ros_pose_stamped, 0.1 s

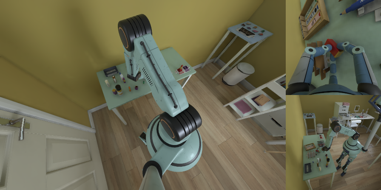R 464 -264 24, 31 -65 -70, -30 63 -72, 19, tips 0 -13 145, 18 9 146, -18 9 146. Base. Camera 17 165 744, 34 -33 -88, -70 -72 0
pose: {position: {x: 0.4645, y: -0.2636, z: 0.0241}, orientation: {x: -0.203, y: 0.899, z: -0.378, w: 0.086}}
gripper: {position: 0.0193}
thumb: {thumb_x: 0.0000, thumb_y: -0.0130, thumb_z: 0.1449}
index: {index_x: 0.0178, index_y: 0.0089, index_z: 0.1460}
middle: {middle_x: -0.0179, middle_y: 0.0090, middle_z: 0.1459}
base: {forward: 0.0000, left: 0.0000, turn_left: 0.000}

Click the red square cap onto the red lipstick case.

pose: {position: {x: 0.4643, y: -0.2635, z: 0.0377}, orientation: {x: -0.204, y: 0.902, z: -0.373, w: 0.079}}
gripper: {position: 0.0028}
thumb: {thumb_x: 0.0000, thumb_y: -0.0081, thumb_z: 0.1428}
index: {index_x: 0.0075, index_y: 0.0045, index_z: 0.1412}
middle: {middle_x: -0.0077, middle_y: 0.0046, middle_z: 0.1412}
